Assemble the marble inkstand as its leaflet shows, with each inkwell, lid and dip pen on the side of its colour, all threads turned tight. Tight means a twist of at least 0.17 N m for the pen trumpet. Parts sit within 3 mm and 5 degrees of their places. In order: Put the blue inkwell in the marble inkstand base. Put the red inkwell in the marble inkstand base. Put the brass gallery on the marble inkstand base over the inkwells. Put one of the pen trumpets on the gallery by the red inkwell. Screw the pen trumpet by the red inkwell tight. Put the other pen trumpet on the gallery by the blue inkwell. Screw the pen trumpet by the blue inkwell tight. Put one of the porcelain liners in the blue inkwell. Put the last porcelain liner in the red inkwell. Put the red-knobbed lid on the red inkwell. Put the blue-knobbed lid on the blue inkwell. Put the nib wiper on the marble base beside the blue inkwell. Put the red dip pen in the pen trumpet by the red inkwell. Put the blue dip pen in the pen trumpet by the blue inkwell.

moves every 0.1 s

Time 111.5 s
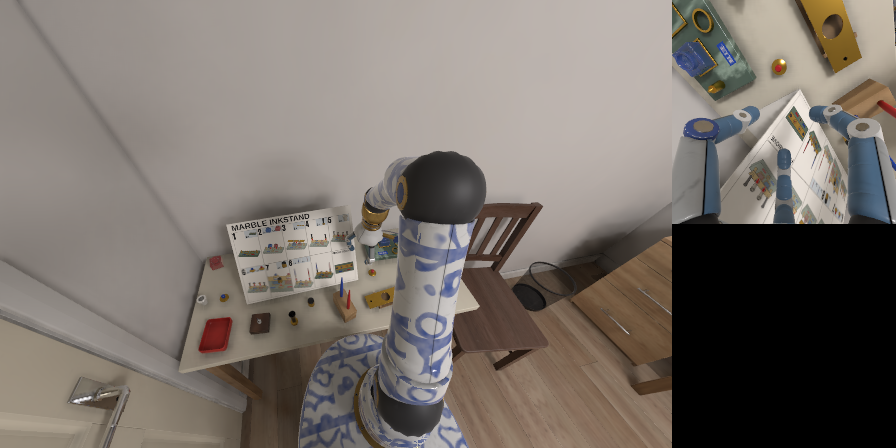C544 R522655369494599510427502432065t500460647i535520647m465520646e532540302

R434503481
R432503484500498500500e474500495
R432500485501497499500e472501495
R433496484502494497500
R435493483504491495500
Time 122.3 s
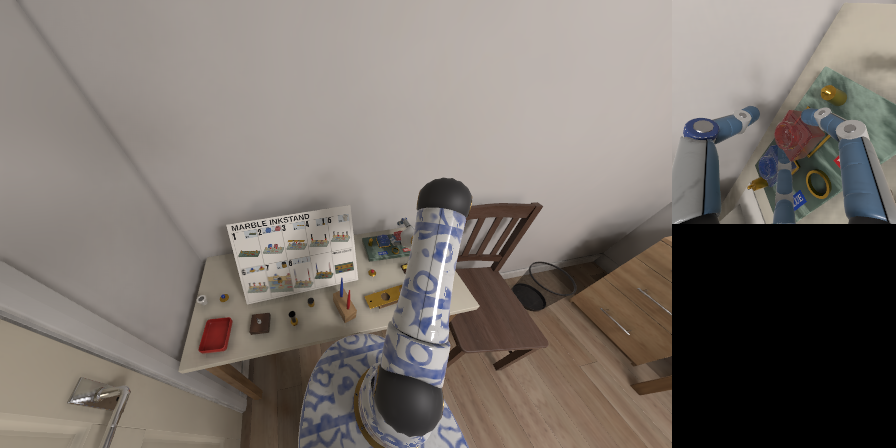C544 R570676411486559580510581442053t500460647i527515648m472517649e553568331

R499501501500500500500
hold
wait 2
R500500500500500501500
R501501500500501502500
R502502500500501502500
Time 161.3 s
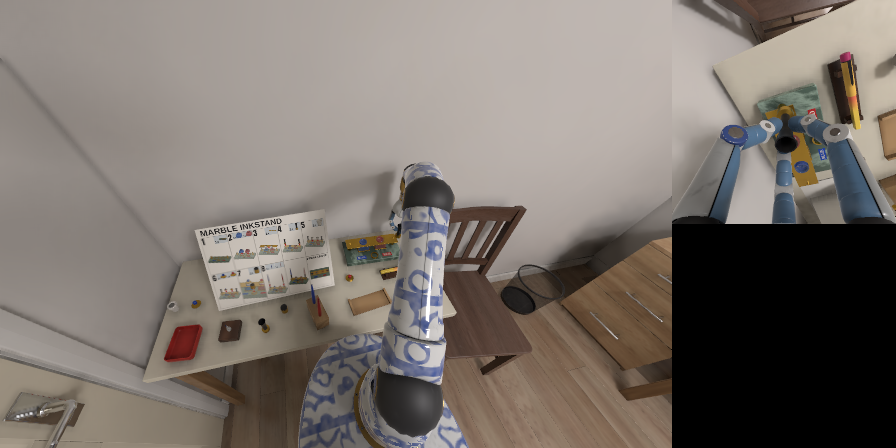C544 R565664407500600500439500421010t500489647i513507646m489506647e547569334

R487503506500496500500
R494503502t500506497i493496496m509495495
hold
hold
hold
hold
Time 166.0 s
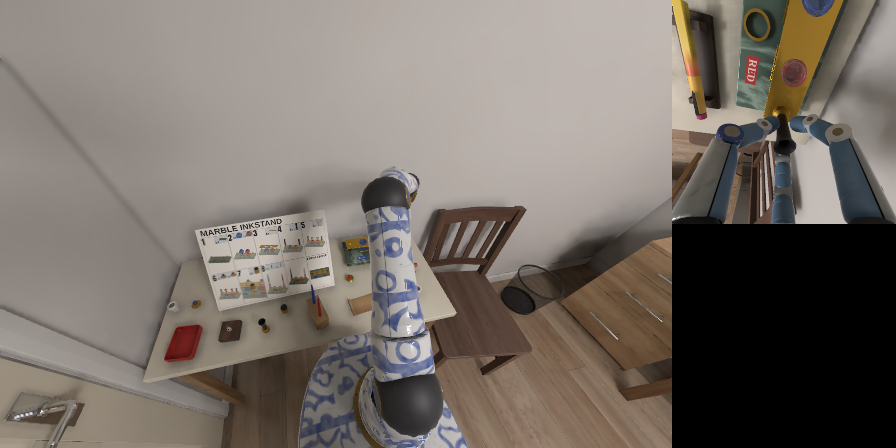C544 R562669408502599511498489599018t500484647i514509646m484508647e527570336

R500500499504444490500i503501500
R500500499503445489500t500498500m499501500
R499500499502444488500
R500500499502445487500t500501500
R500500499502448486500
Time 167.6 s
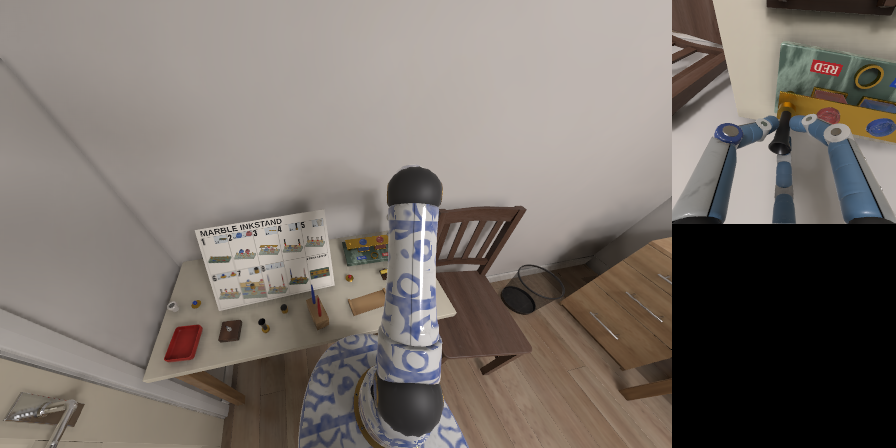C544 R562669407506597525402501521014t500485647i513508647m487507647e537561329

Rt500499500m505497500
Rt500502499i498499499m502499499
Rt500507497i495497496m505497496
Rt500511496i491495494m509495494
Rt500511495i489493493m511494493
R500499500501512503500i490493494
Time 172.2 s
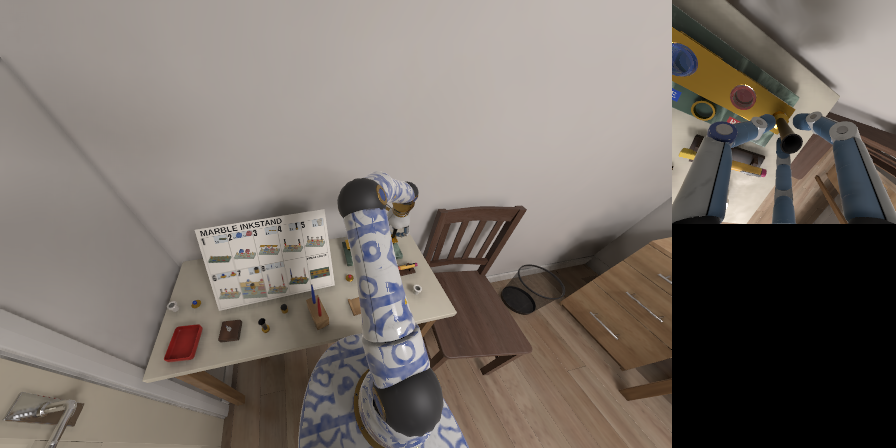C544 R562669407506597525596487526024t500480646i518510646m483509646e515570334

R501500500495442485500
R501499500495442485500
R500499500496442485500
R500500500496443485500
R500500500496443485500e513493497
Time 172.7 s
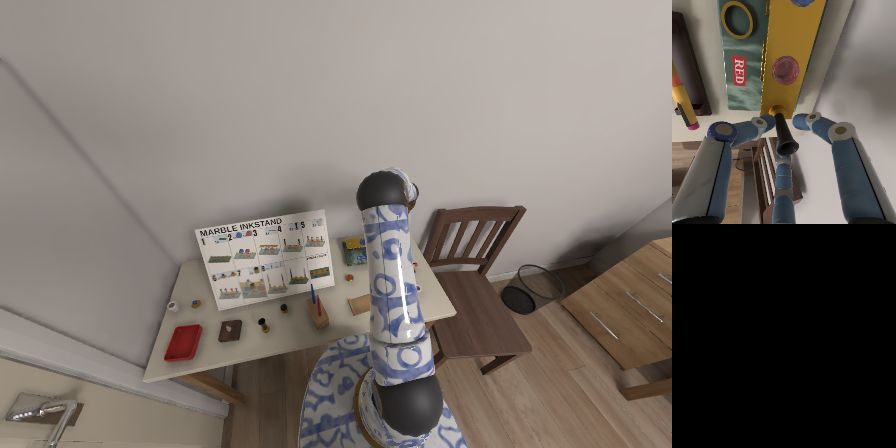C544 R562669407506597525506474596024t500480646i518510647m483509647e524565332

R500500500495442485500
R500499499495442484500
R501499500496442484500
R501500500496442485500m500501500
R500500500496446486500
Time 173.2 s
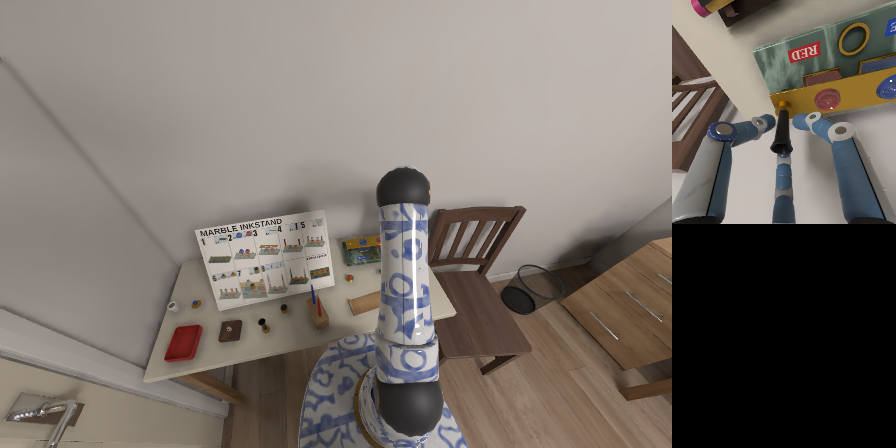C544 R562669407507596525419490558024t500480646i518510647m483510647e532562330

R500500500497466491500
hold
R500500500500498500500
hold
hold
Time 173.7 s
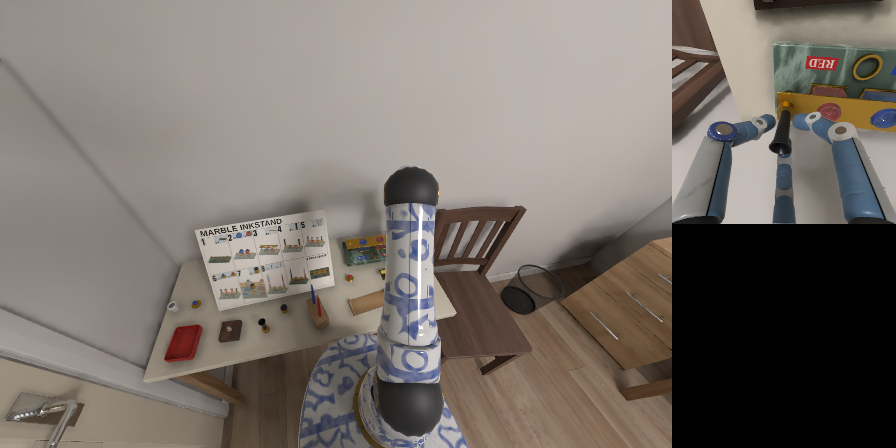C544 R562669407506597525405498531024t500480646i518510647m483510647e535561329

Rt500502500i497499500m503498500
Rt500504501i495497500m505497500
hold
Rt500505500i495497500m505497500
Rt500506500i495497500m505497500
Rt500502499i495497499m505497499
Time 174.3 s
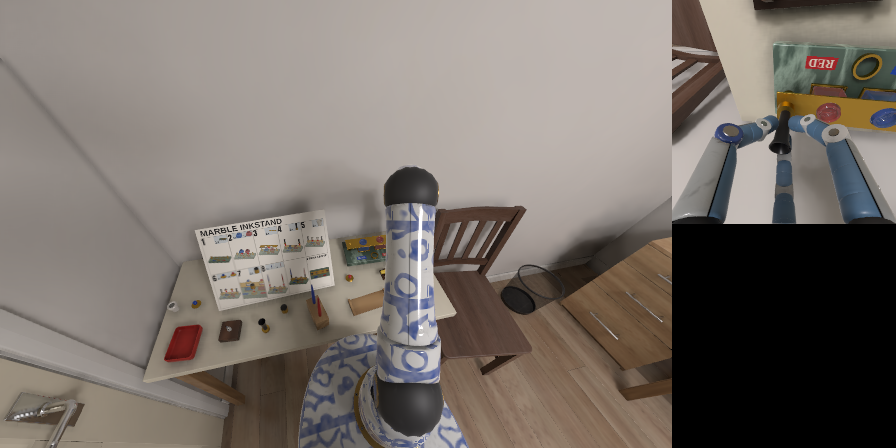C544 R562669407506597525405498531013t500485648i512507647m488507648e535561329

Rt500503498i497498498m503498498
R500500500t500506496i493496495m507495495
Rt500510495i489494493m511493493
Rt500511495i489493493
R500499500500504501500
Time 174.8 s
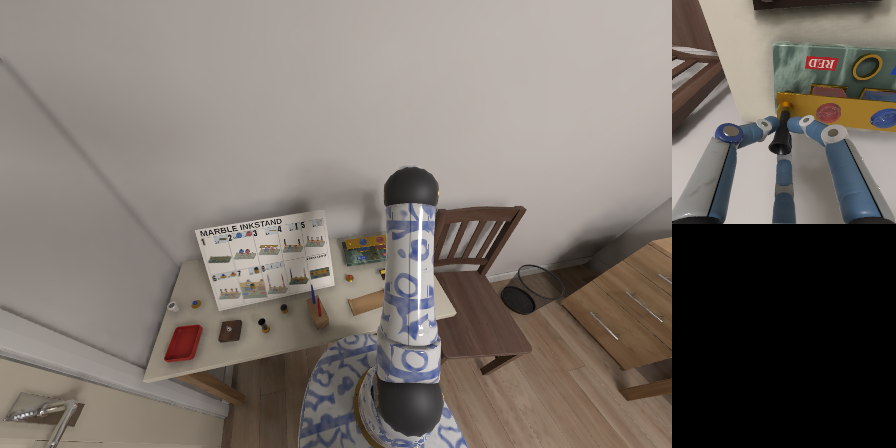C544 R562670407506597525405498532011t500486647i511507646m490507647e535561329

R500499500501522506500i490493494e489502502
R500499500503542511500t500509496
R499499499504553513500
R499499499504555514500i489495494m510491493
R499499499504554515500
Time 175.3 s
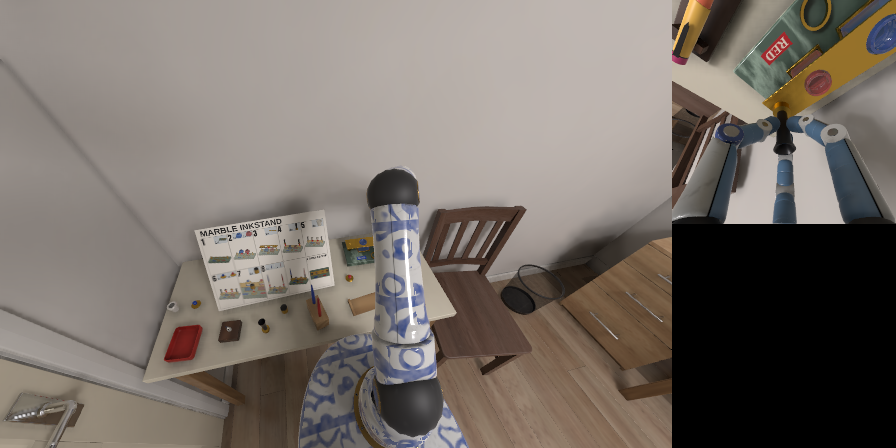C544 R562670407507597525460480589010t500486646i511505646m490508647e528563331

R499499499504554514500
R499499499504555514500
R498499499505555514500e482508503
R498499500505554515500i489495494m510489493
R498499500504555515500
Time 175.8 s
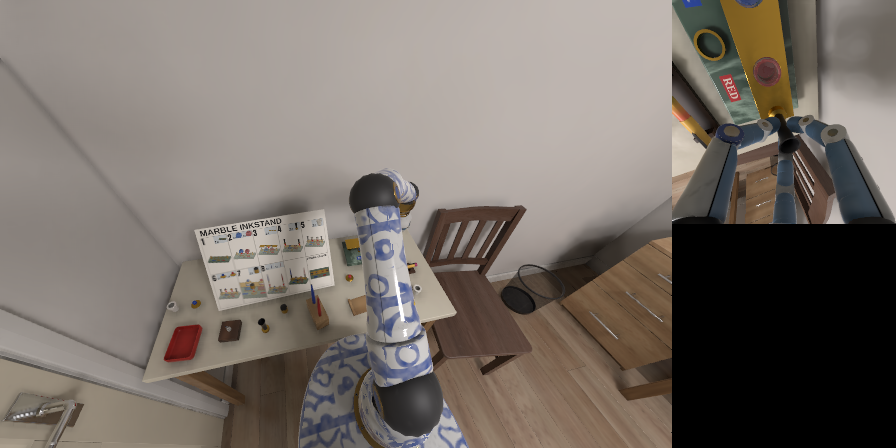C544 R562669407506597525559476577010t500486646i511506646m490508647e520567333

R498499500504554514500
R498499500505555514500
R498499500505555514500e484509503
R498499500504554515500
R497499500504554515500i487495493m509488493
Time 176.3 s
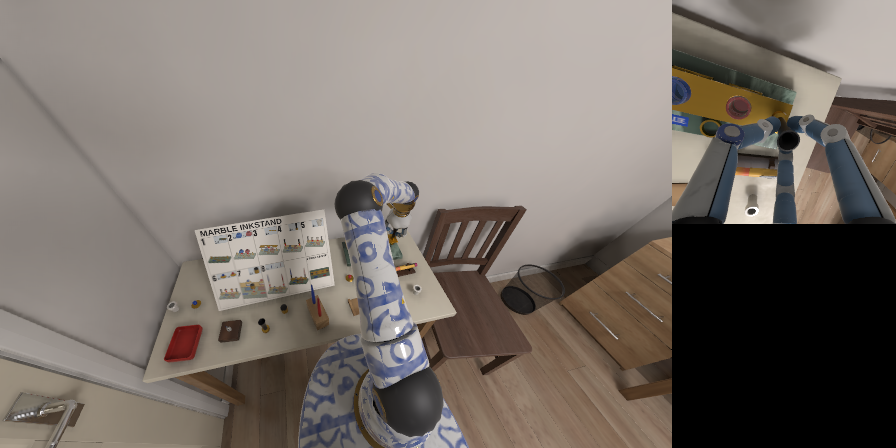C544 R562670407506597524599496489010t500487646i512506647m491508646e513572335

R497499500505554514500
R497499500505555514500e486511502
R497499500505555514500
R497500501504554514500
R497499501504554515500i487496493m507487494
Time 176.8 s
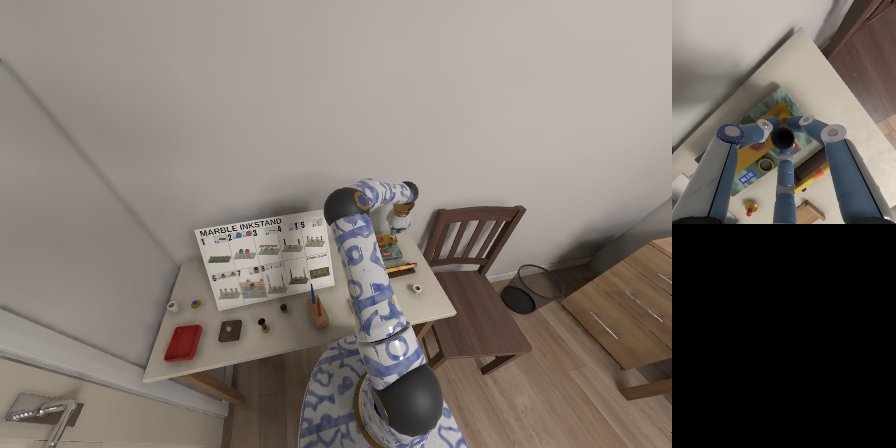C544 R562669407507597524550518415010t500486647i512506647m491508646e507577336

R498499501505554515500
R498500501505554514500e490510502
R497500500504554514500
R497499501504550513500
R498499501503532509500
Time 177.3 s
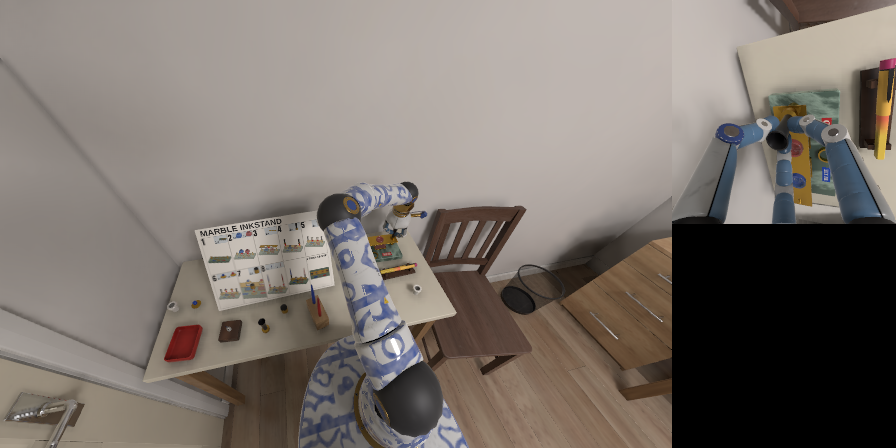C544 R562670407507597525453525415010t500485647i511506646m490506646e503582337

Rm507490495
hold
hold
R498500501499476494500t500505498i494498498m504496498e500498499
R498500501497453488500t500499500i500499500m501500500
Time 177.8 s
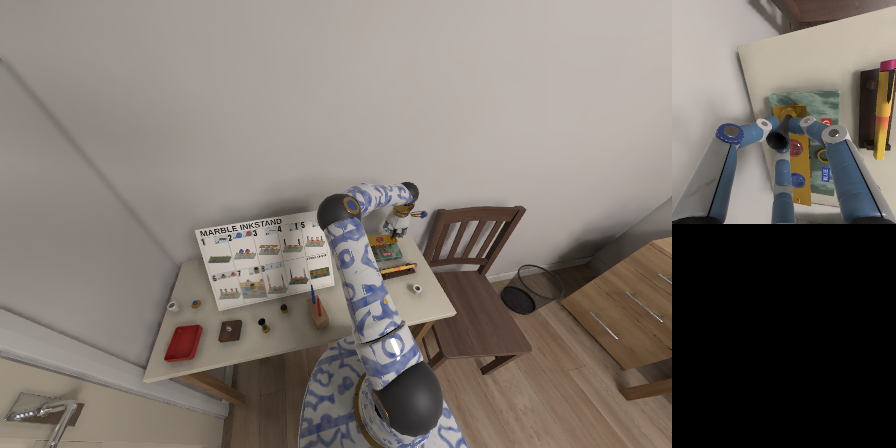C544 R562670407506597525463525411011t500485647i510508646m489504647e504582338

R498499501496442485500i501500500m500501500
R499500501496441485500t500498500i502499500m499502500
R500500501496442484500t500497500i501498499m498502500e507491498
R500500500496442484500t500497500i502498499m497502500
R500500500496442485500t500496500i504499499m494504500
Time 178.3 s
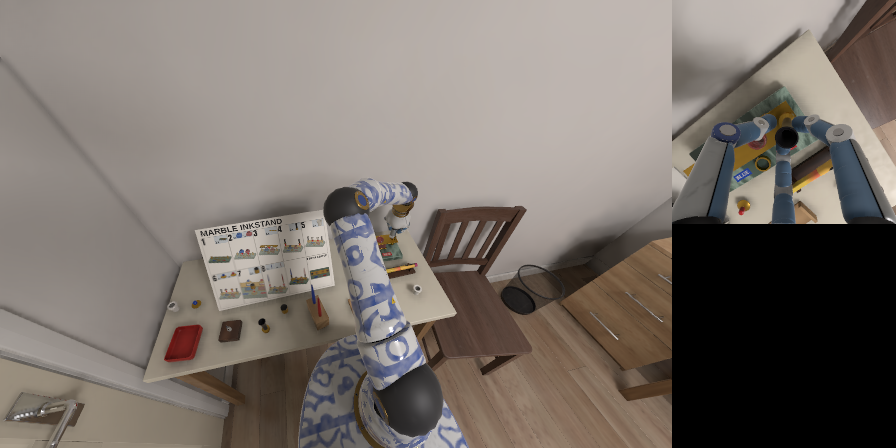C544 R562669407507597525557517420018t500482647i514511647m487506647e507577336

R501500500495442485500t500498499i504499499m495504500e511491498
R500500500495443485500i504499499
R500500500496444485500i501500500
R501499500496443486500i500500501e512490497
R501499499495442485500
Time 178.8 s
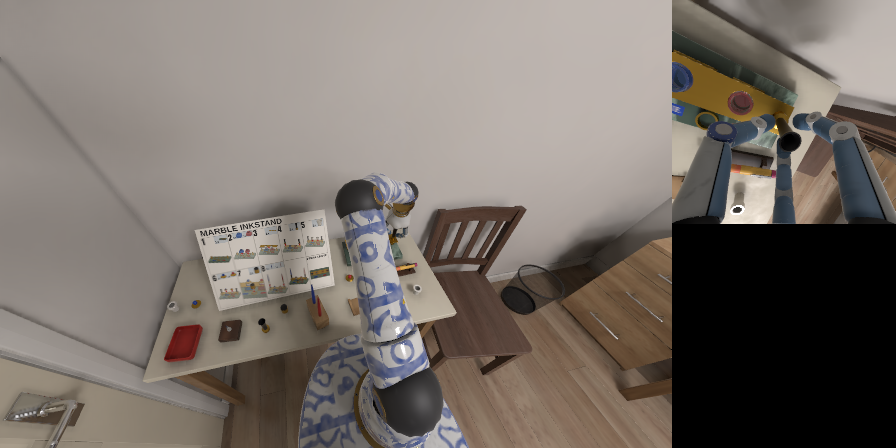C544 R562669407507597525599490511025t500480646i518510646m482510647e513571335

R500500500495443485500
R500500500496443485500
R500499500496443485500
R500499500495442485500
R500500499495442485500e514493497
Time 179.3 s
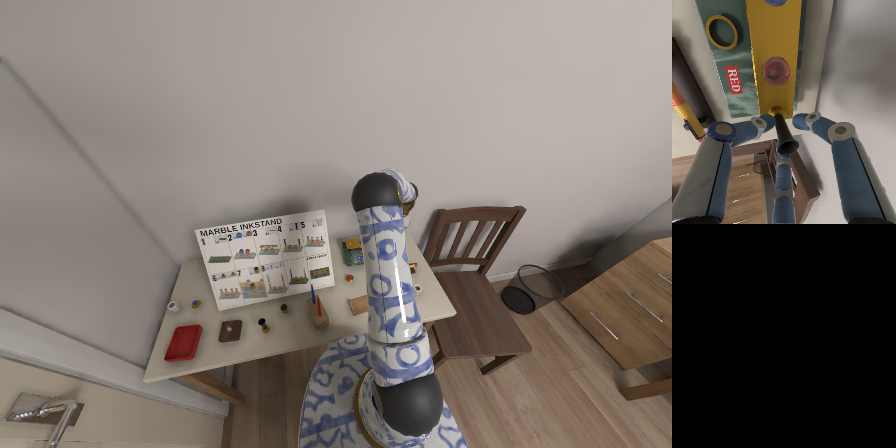C544 R562669407507597525523474594025t500480646i518510647m482510647e522566332

R501500500495443485500
R501500500496443485500
R500499500496443486500
R500499500495444486500
R500500500495444485500
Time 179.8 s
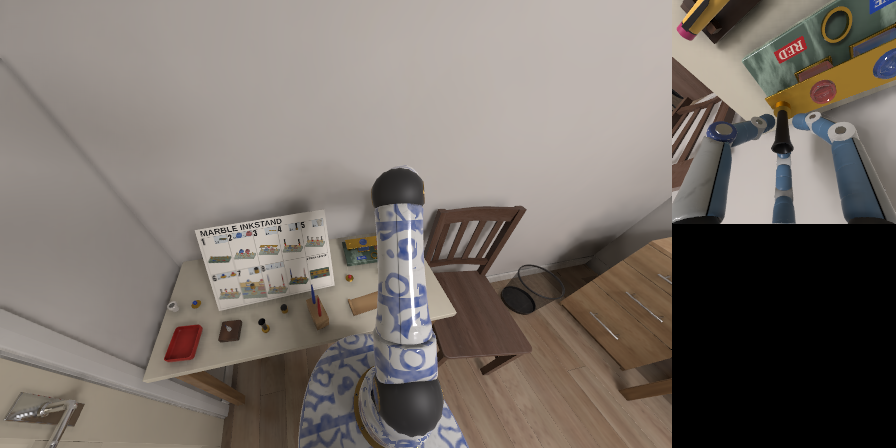C544 R562669407506597525425488565025t500480646i518510647m482510647e530562330

R500500500496443485500e514496497
R501500499496444485500
R500500499496443485500
R500500500496442485500
R501499500496444485500
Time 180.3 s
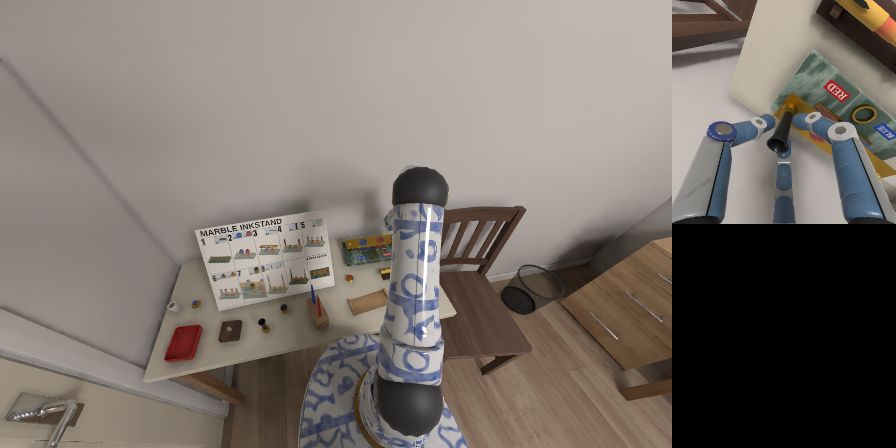C544 R562669407506597525407515466025t500480646i518510647m482510647e539561328

R500500500496447486500
R500500500497466491500
R500500500499488497500
hold
hold
R500500500500500500500t500502500i497499500m503499500
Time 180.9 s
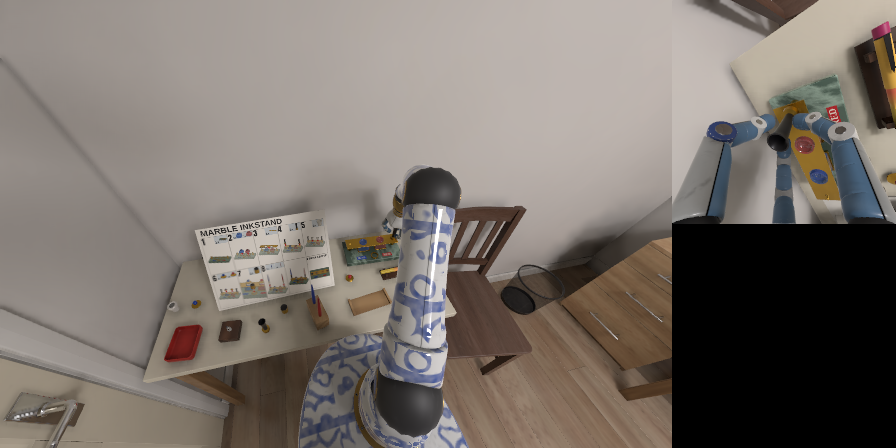C544 R562669407506597525430522432025t500480646i518510647m482510647e544560327

Rt500504500i495498500m505498500
Rt500504500
Rt500504500i495497500m505497500
Rt500504500i495497500m504497500
Rt500504500i499500499m504497500
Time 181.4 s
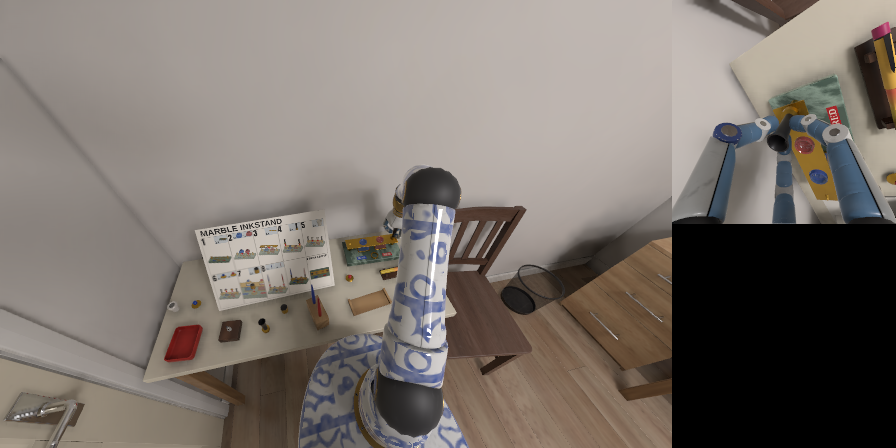C544 R562669407506597525430522432014t500484647i513508648m488507647e544560328

Rt500499500i500500499m505497500
R500500500t500503498i494496496m504497497
Rt500506497i489493495m508495495
Rt500507497m507496495
R501499500500504501500
R500499500502522506500i491494496
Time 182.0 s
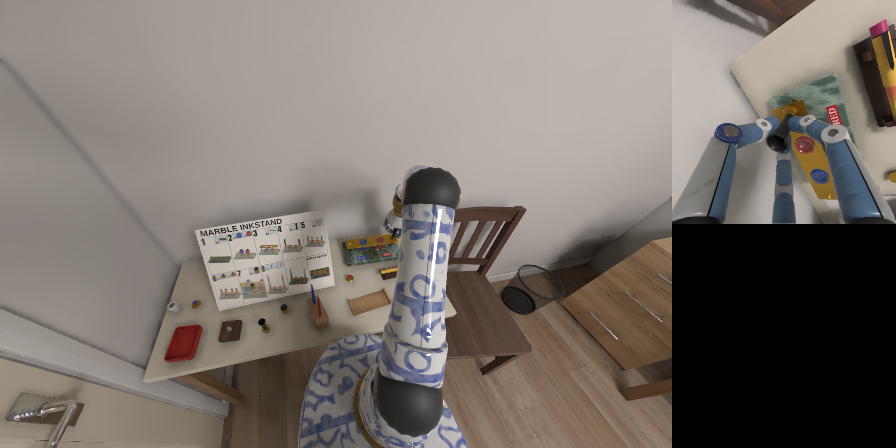C544 R562669407506597525426521436012t500485646i512507647m489506647e543560328

R500500500504542511500e484501503
R500499500504553514500t500506497m508495495
R500499500504555514500t500507497i489495495m509494495
R500499500504554514500i487496494m510493494
R500499500504554514500t500508496i486496493m510492493
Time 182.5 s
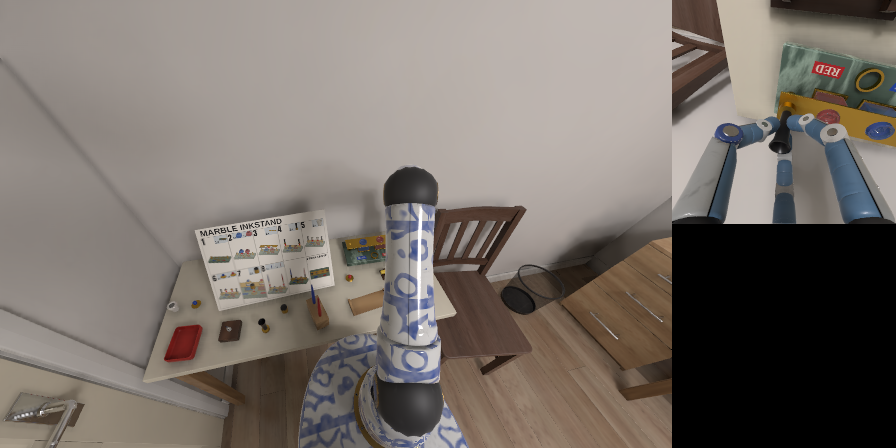C544 R562669407506597525404499527011t500486646i512505647m490507647e535561329

R499499500504554514500
R499499500504554514500m511491493
R499499500505554514500t500507497e482505503
R499499500505554514500
R499499500505554515500
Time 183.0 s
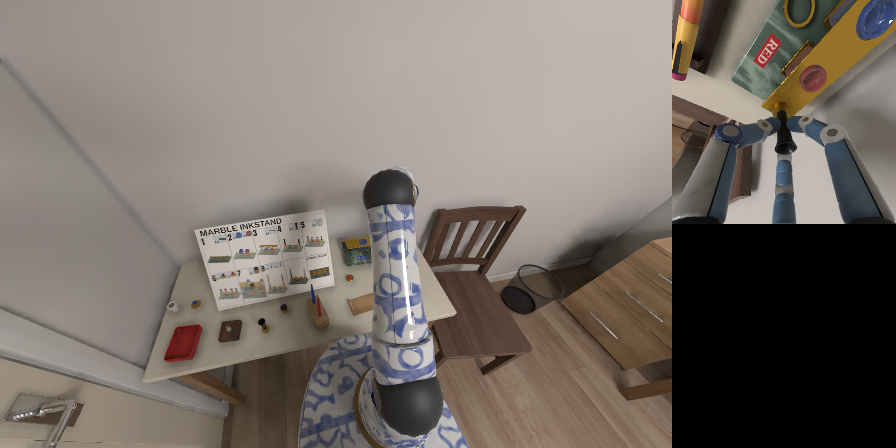C544 R562669407507597525473478594011t500487645i511506647m489507647e527564331

R499499500504554515500
R499499500504555515500
R498499500504555514500i488496494m512491492e481508504
R498499500505555514500
R498499500505554514500
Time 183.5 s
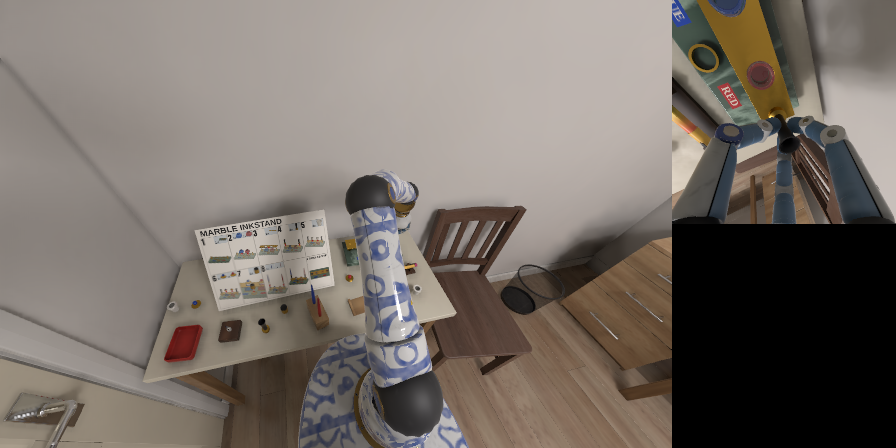C544 R562670407507597525570478568011t500487645i511507647m488507647e518568333

R499499500505555514500
R499499500504554514500
R498499500504554515500e486511503
R498500500504554514500
R498499500505555514500
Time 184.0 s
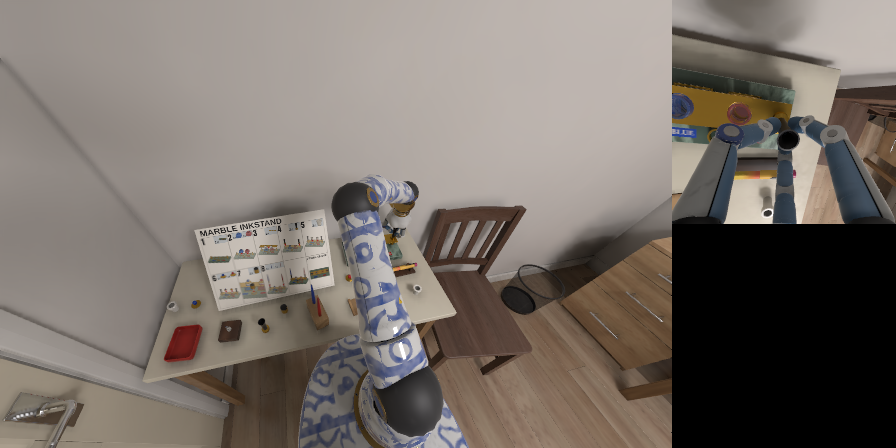C544 R562669407507597524597500475011t500487646i511507647m489508646e512573335

R498499500505554514500
R498499500505555515500
R498500500504550513500t500505498i486495493m510489493e489510502
R498500500502532508500
R498500500501512503500
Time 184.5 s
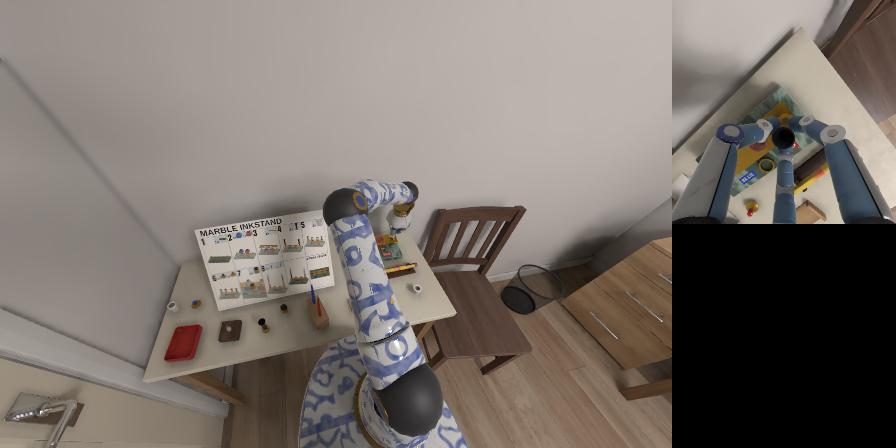C544 R562669407507597525548518414011t500486646i512507647m490508646e507578336

hold
hold
R498500501497476495500t500503498i493498497m505494497
R498501501494454490500t500500499i499500500m501500500
R499501501493444488500t500499500i501500500m499501500e511495501
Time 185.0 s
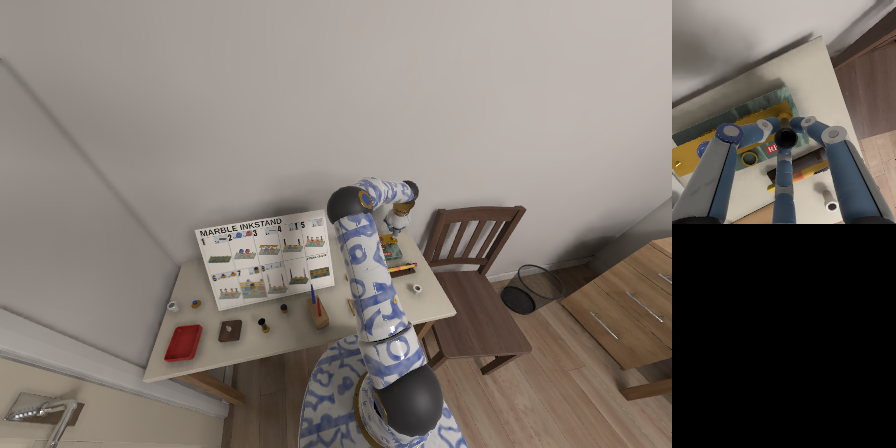C544 R562669407506597523579509440013t500487646i512510648m489507646e509576337

R499502501493443488500t500497501i502498500m499502500
R500502501493442488500t500497501i502498499m499502500
R501502500494443489500t500496500i502499499m499502499
R501501500494442490500t500492500i508504498m494505499
R501501500494442491500t500492500m491506499e515496501
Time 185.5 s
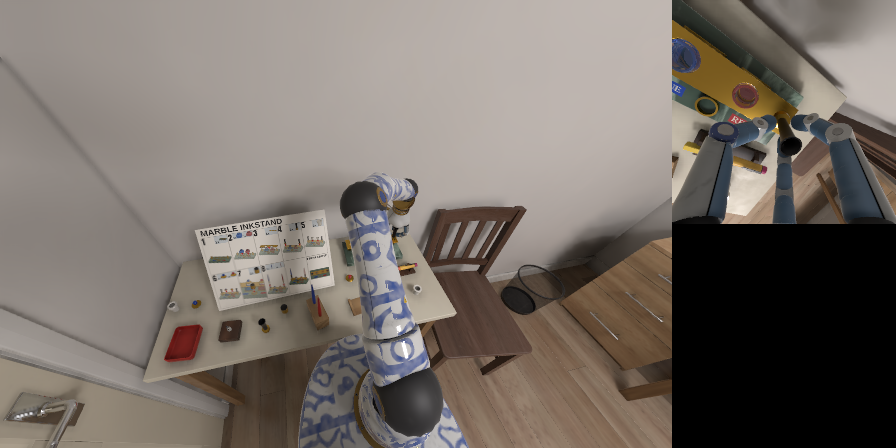C544 R562670407505598518595490529021t500482646i515509647m485509646e516574337

R501501500494442491500m491505500
R501501500494444492500t500497500m496502501
R501501500494443493500i501500500m499499501
R501501501495443493500
R501501501495444494500e514499500
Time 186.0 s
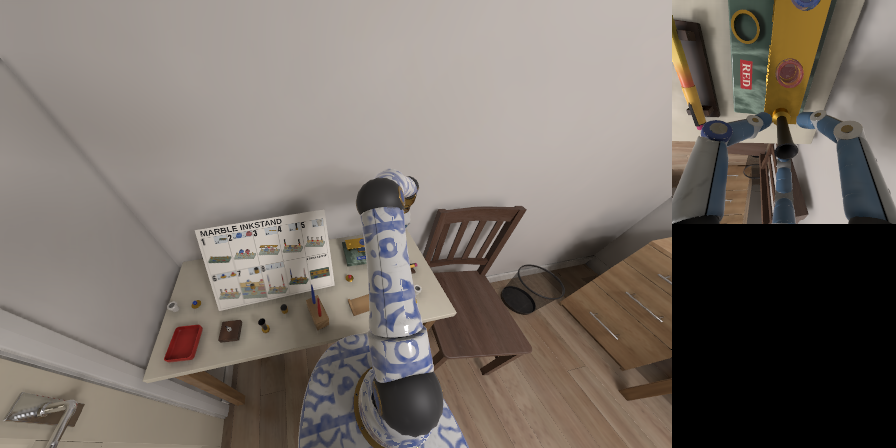C544 R562671407503599512518487598035t500475646i522513646m478513647e524572337

R500501500495444495500
R500501500495443495500
R500500500496443496500
R500501500496442496500e514501501
R500501501496443497500
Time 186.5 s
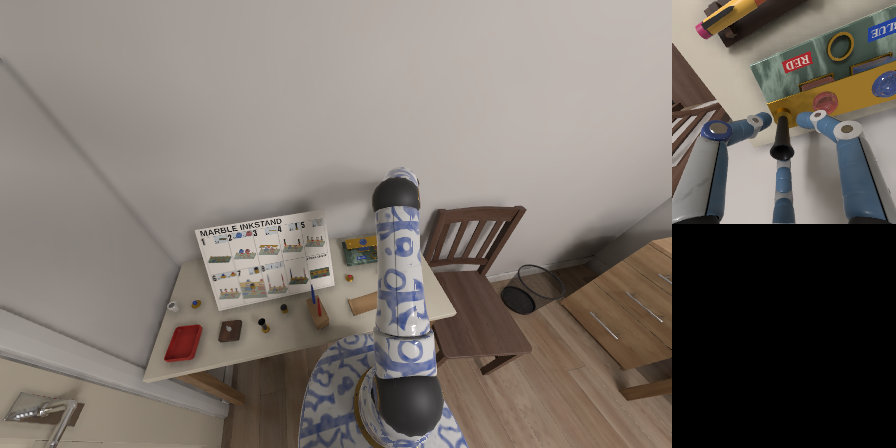C544 R562672407501600506417497556035t500475646i522512646m478512647e532571337

R500501500496443498500
R501501500496443498500
R501501500497443499500
R500501501497443500500
R501501500497442500500e513505501
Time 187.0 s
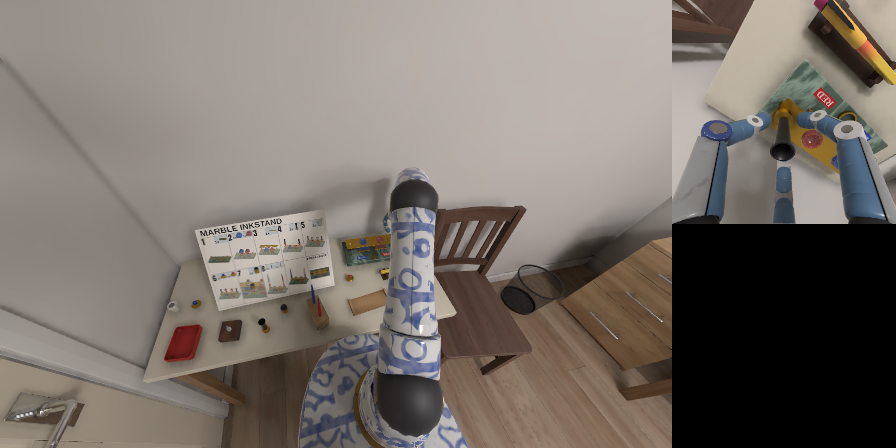C544 R562672408499600501410499456034t500475646i522512646m478512647e541573337

R501502500497447500500
R500506500498466500500
R500510500500487501500
R500511500
R500511500
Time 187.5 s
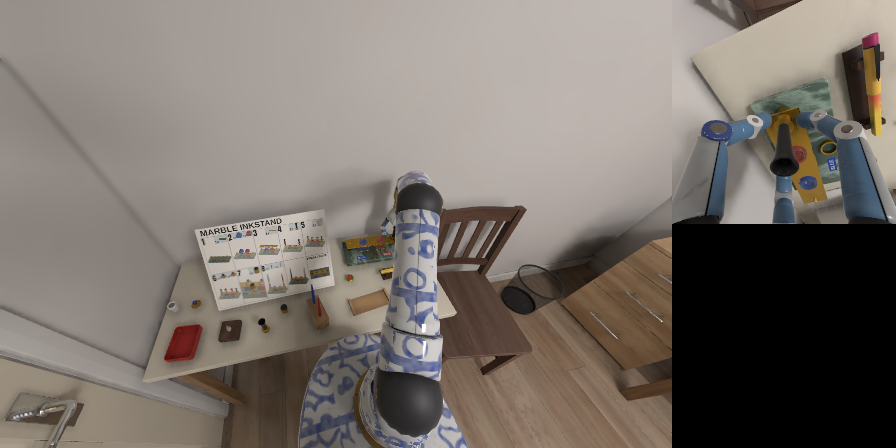C544 R562676408498600499436498423034t500475646i522512646m478512647e545576338

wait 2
R500502500
hold
Rt500502500i498499500m502499500
Rt500505500i496498500m504498500
hold
Rt500499500
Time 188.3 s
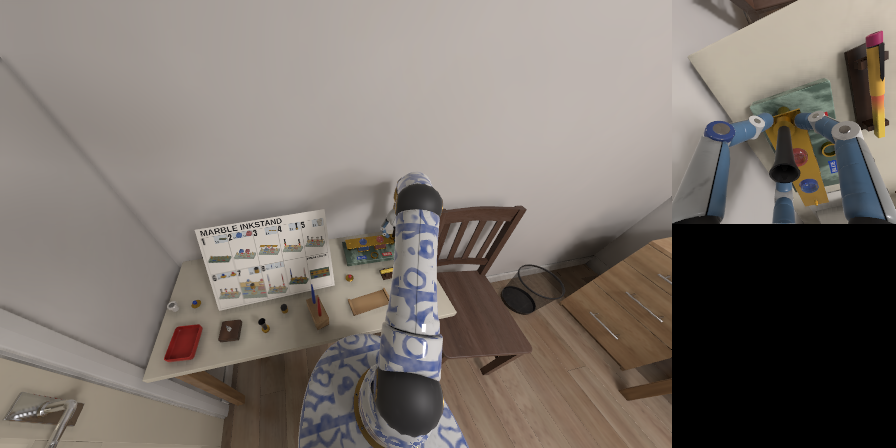C544 R562677408498600499436498423029t500477647i519511646m481511646e545576339

Rt500499500i497498501m504498501
Ri497498501
Ri497498501m504498501
Ri495498500m505498500
Ri497499500m505497500
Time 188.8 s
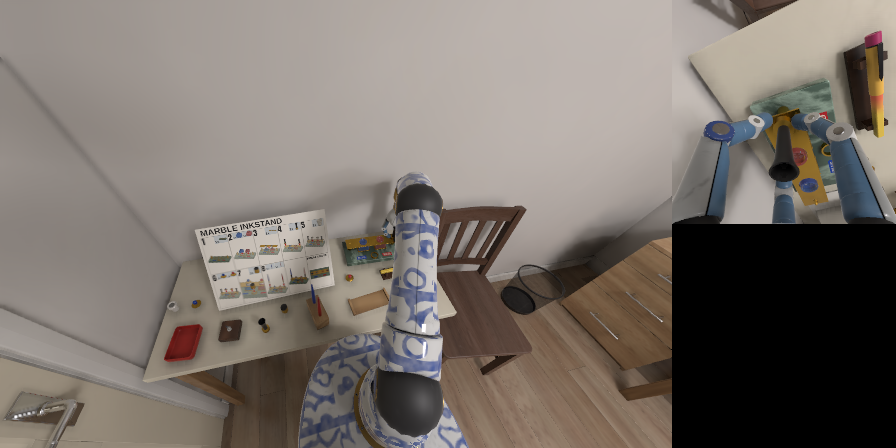C544 R562677408498600499436498423024t500476647i516509647m485508647e545576339

Rt500504499i495498498m505498498
R500503500t500512495i486493492m513493492
Rt500518492i478488486m521488486
Rt500517491i476487484m524487484
hold
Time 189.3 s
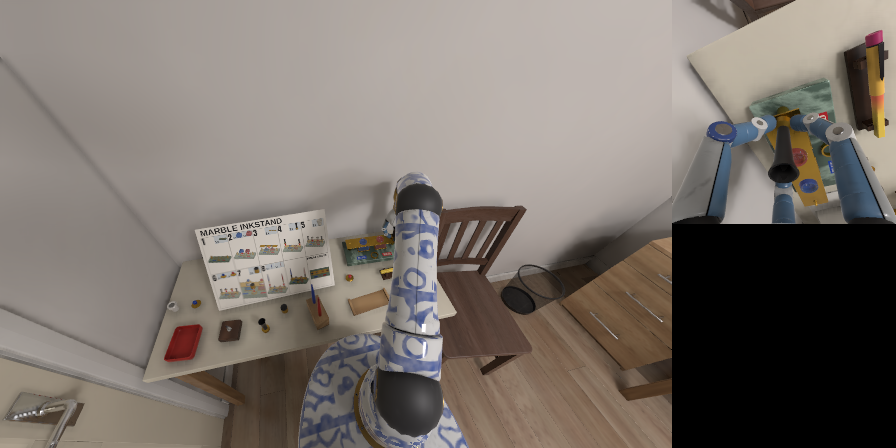C544 R562677408498600499436498423018t500481645i515508646m486507646e545576339

R500501500500504499500
R500501500500523499500
R501501500500544500500m523489485
R501501500500554500500
R500501500499556499500
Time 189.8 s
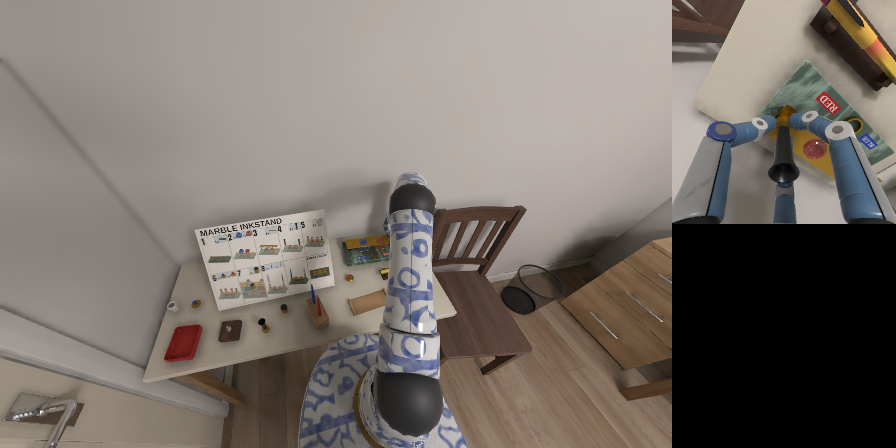C544 R562677408498600499403498475018t500482645i517504645m489510645e542577339

R500501499499557499500i474492486m521485486e483504504
R500500499500556499500t500515493i473495486m519483486
R500500499500556499500i472497486m518481486
R500500499499556500500
R500500499499555500500
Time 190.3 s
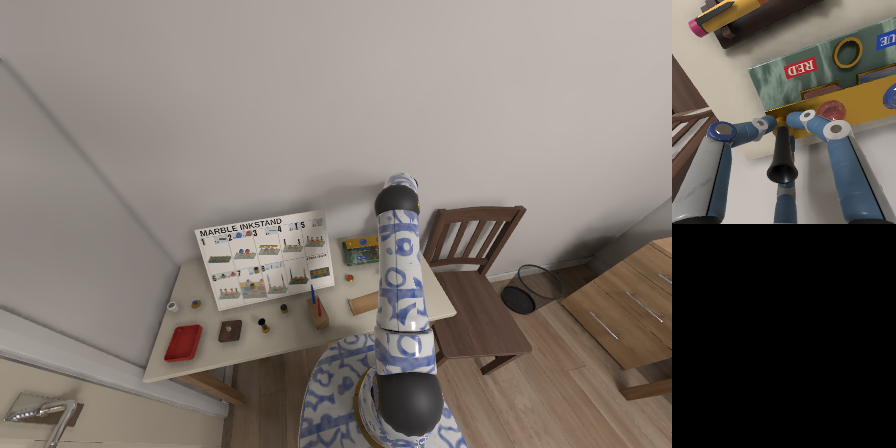C544 R562677408498600499428499569018t500482645i516502645m490512645e535578341

R499500499499556499500i472499486m517479486
R499500499500556499500i471500485m515477485e483506503
R499500500500555499500m514474485
R502500499499547499500i477500488m513473485
R503500499499541500500t500516492i480503490m512471485
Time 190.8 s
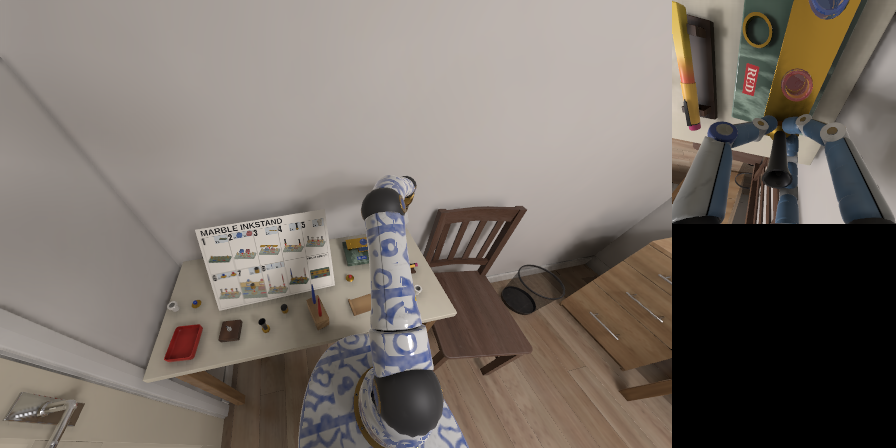C544 R561677408498600499513502599012t500483645i508501642m492515645e528582342

R504500498500537500500i481505492m511469485
R505500497500534499500t501515493i483507494m512468484
R505501496499522499500i489506498m506472488
Rt500512494i490494494m511484490
Rt500508496i490494493
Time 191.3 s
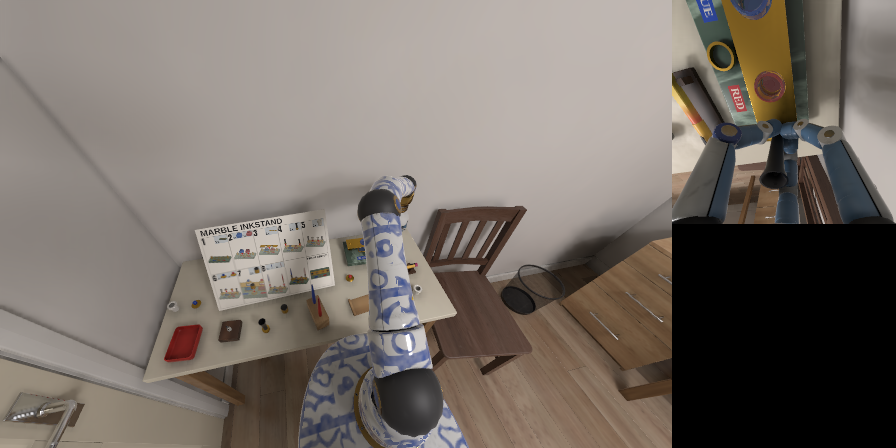C544 R561677408498600499550502587002t500489643i504501641m498511643e527583343

Rt500509495i489494492m512484489
R505502496500502499500t500510495i487494492m512483489
R505502496499513499500i487494491
R505502496499525499500
R504502496499531500500
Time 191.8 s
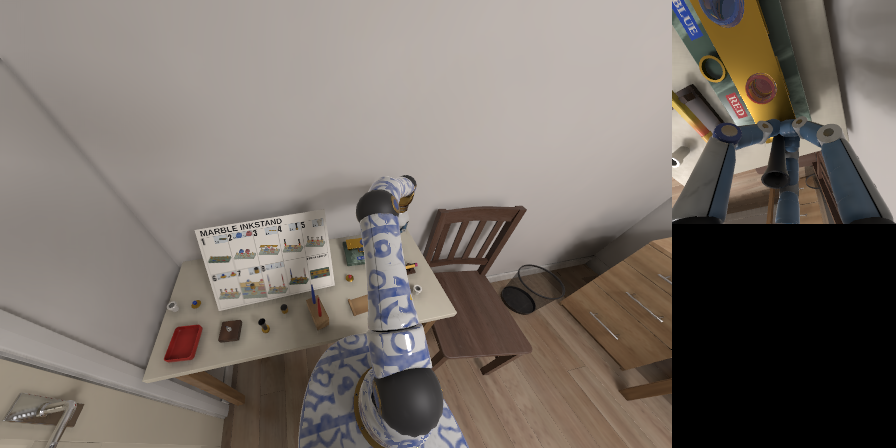C544 R561677408498600499570502572002t500489643i505499641m502510641e526584343

R504502496499530500500
R503502496499519499500
hold
Rt500493503i507510506m488495506
R503501496500500500500m490494506
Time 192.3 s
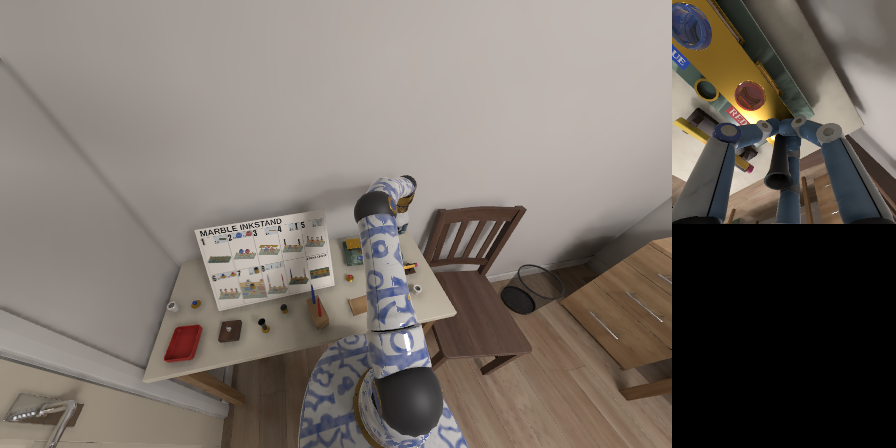C544 R561677408498600499584502554006t500486644i507498642m505510641e524585343

Rt500493503
Rm491492506
Rt500502500i495504500m490493504
Rt500510496i484496493m498488498
Rt500517492i474491485m506484491
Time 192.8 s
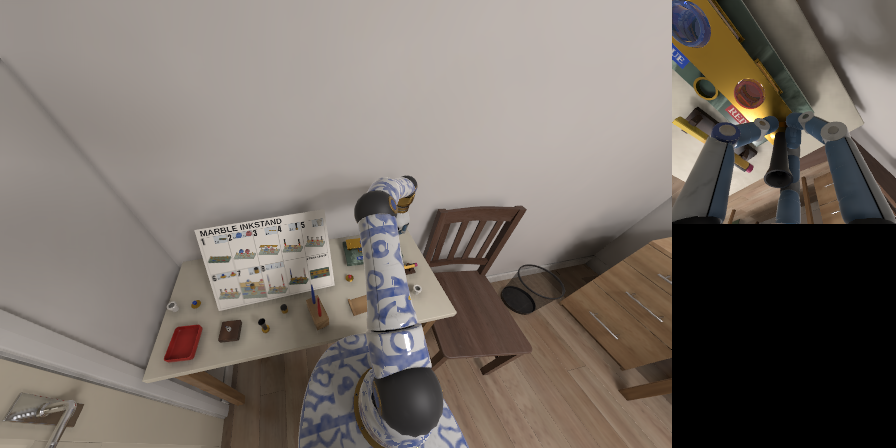C544 R562677408498600499584502554011t500485645i514502646m506509641e524584343

Rt500517491i472490483m509482489
R500501497499503500500i476493485
R502501497499509500500i483499490e495504501
R502501497500512500500t500512494m509482489
R501501497500508499500
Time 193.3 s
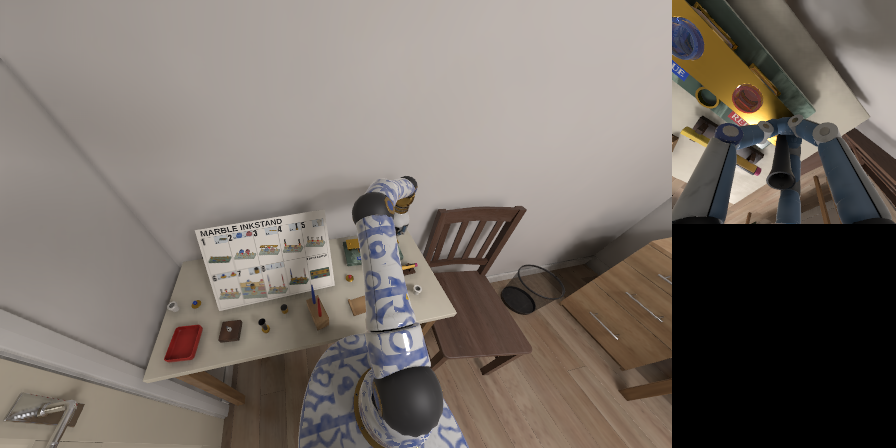C544 R562677408498600499590502543005t500489644i506494641m508509640e523586343

hold
R501501498i482499490
Rm508481489
R502501498500492500500t500508496i490498495m507492494
R502501498500472500500t500501499i498500499m501498499
R502501498500454500500t500499500i501501500m499500500
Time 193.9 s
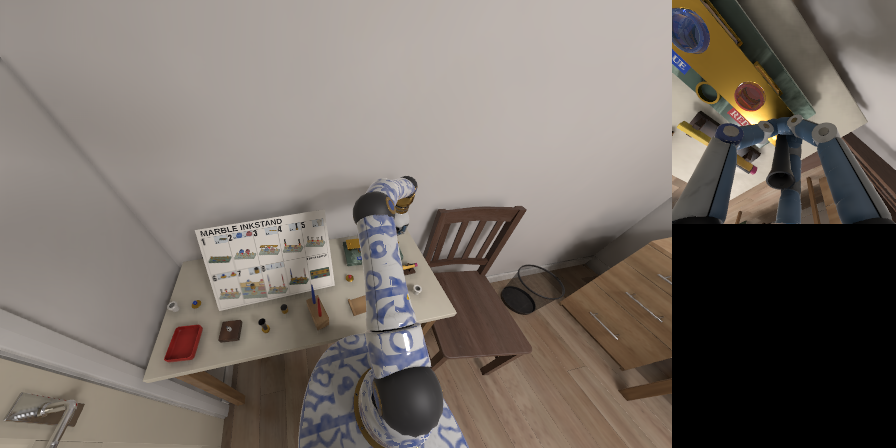C544 R562677408498600499586503550006t500489644i505493641m509509640e524585343

R502501498500447500500t500499500i501502500m498500500
R503501498500446500500t500499500i501502500m498501500
R504501498500445500500t500498500i501502500m497501500
R506501499500446500500t500491500i507508502m487504502e510496498
R504500500501445500500t500487501i511513504m478504505e509495498
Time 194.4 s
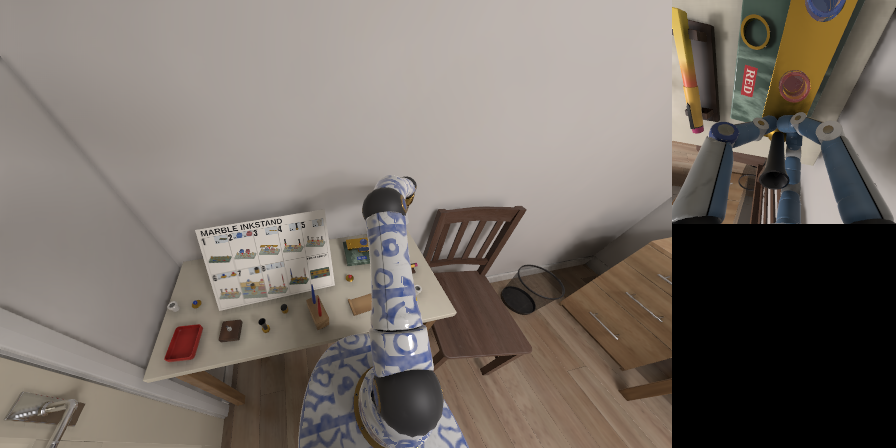C544 R561677408498600498499502600011t500482645i510496642m504511641e529581342

R504500501501454500500t500486501i512515505m477503505
R503500500500474500500t500488501m480504505
R500500500500491500500t500491501i504507502m487500502
Rt500497501i503504501
Rt500505500i502504501m493499501
